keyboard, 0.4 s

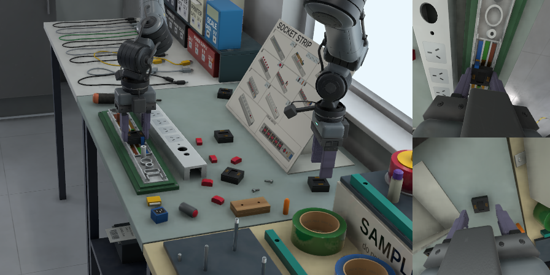R 307 724 1346, 0 100 0, 11 0 -99, 64. L -144 743 1502, 0 100 -1, -94 0 -34, 43. Base. Camera 786, 2 44 90, 100 -5 0

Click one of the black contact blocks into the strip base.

L> f9 s1 x10
